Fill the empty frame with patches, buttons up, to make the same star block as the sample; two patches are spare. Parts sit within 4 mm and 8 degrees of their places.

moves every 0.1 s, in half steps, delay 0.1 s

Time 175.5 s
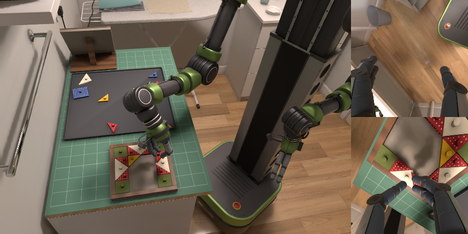C546 R492701395509599493422511562010t500486645i512513646m488513647e533662472 L608714387488590458555541573126t500575645i512426647m488426647e680650440

R490514541487522475500
R493510525489514482500
R497506514492506488500
hold
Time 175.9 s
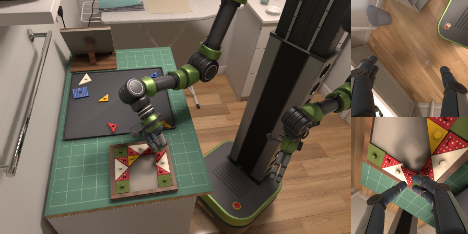C546 R490703402521597484433526569010t500486645i512513646m488513647e534663476 L608714387488590458555541573126t500575645i512426647m488426647e680650440

hold
hold
hold
R502504498502500500500
R504512499504500501500
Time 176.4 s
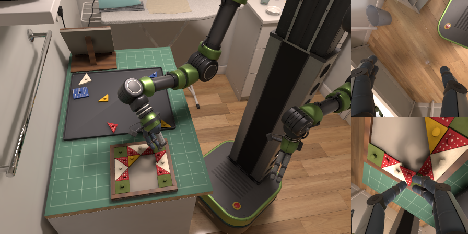C546 R490703402522596483434528569010t500486645i512513646m488513647e534663476 L608714387488590458555541573126t500575645i512426647m488426647e680650440

R505516497
R507516497
R504514499502500500500
R504512499
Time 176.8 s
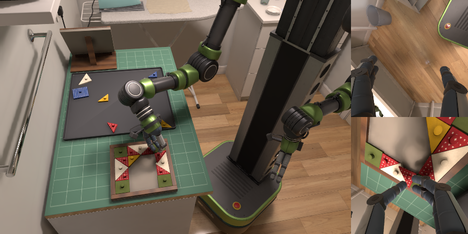C546 R491706401522596484434527570010t500486645i512513646m488513647e534663476 L608714387488590458555541573126t500575645i512426647m488426647e680650440

R504512501
R504510499
hold
hold
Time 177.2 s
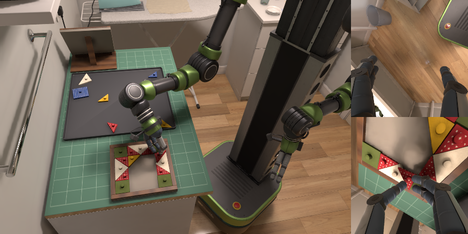C546 R491708401522596485434526570010t500486645i512513646m488513647e534663476 L608714387488590458555541573126t500575645i512426647m488426647e680650440

hold
Rt500504500i500496500m500496500
Ri500495500m500495500
Rt500505500m500495500
Rt500505500i500495500m500495500
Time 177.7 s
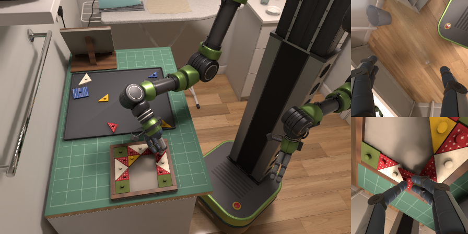C546 R491708401522596485434526570004t500489645i512510647m488509647e534663476 L608714387488590458555541573126t500575645i512426647m488426647e680650440

Rt500505500i500495500m500495500
Rt500501500i500499500m500499500
Rt500504499i500497499m500497499
Rt500504498i500496498m500497498
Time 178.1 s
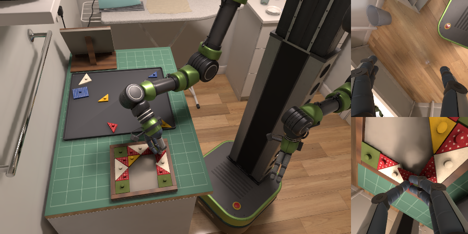C546 R491708401522596485434526570000t500493645i512507647m488504646e534663476 L608714387488590458555541573126t500575645i512426647m488426647e680650440

Rt500505498m500496498
Rm500497499
hold
R502496502
R502488502
R502474502
R502456502
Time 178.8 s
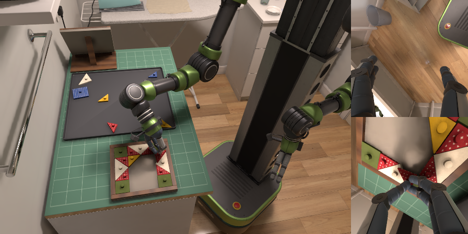C546 R491707401522596485434526570000t500494645i512507647m488503646e534663476 L608714387488590458555541573126t500575645i512426647m488426647e680650440

R502448502
R500450500
R502462500
hold
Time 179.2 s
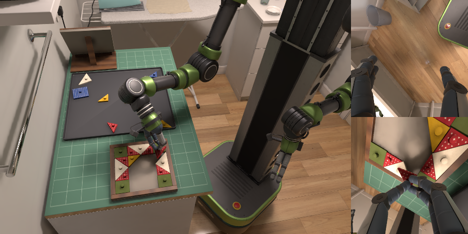C546 R491700401522596485434526570000t500494645i512507647m488503646e533663475 L608714387488590458555541573126t500575645i512426647m488426647e680650440

hold
hold
hold
R500506500500502500500
R498512498502506500500
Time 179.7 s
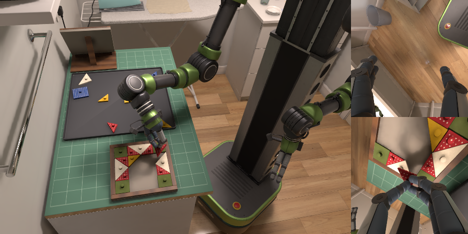C546 R491698401522596485434526570000t500494645i512507647m488503646e533663475 L608714387488590458555541573126t500575645i512426647m488426647e680650440

R499516494507512505500
R500516492512514512500
R502516492518512522500
R503516494521508530500
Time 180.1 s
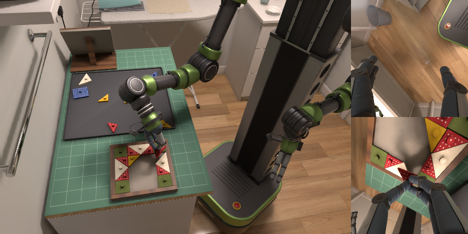C546 R491701400518598488437521575000t500494645i512507647m488503646e535663475 L608714387488590458555541573126t500575645i512426647m488426647e680650440

R505514497521504530500
R504510499517502528500
R502506498
R502504500
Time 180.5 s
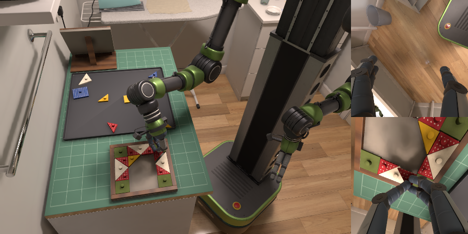C546 R491703400503600498437503578000t500494645i512507647m488503646e538664474 L608714387488590458555541573126t500575645i512426647m488426647e680650440

hold
hold
hold
R500508502
R500516502
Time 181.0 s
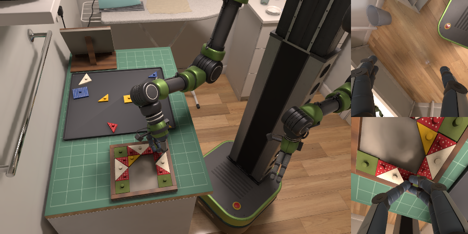C546 R491704399500600500437501578000t500494645i512507647m488503646e538664475 L608714387488590458555541573126t500575645i512426647m488426647e680650440

R500522502
R502522502
R505518505
R509514508
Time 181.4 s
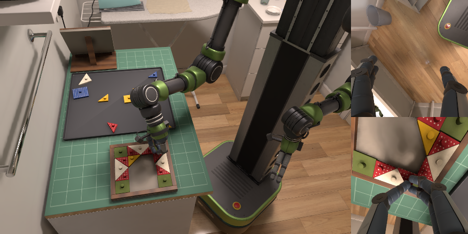C546 R491707399500600500437501578000t500494645i512507647m488503646e539664475 L608714387488590458555541573126t500575645i512426647m488426647e680650440

R509510508
R507508505
R504504503t500501499i500498499m500501500
Rt500496500i500502499m500506500
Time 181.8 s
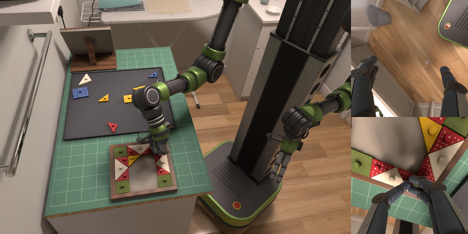C546 R492709400500600500437501578000t500494645i512507647m488503646e540665476 L608714387488590458555541573126t500575645i512426647m488426647e680650440

Rt500493501i500505500m500509501
Rt500492501i500506500
hold
Rt500498500i500502500
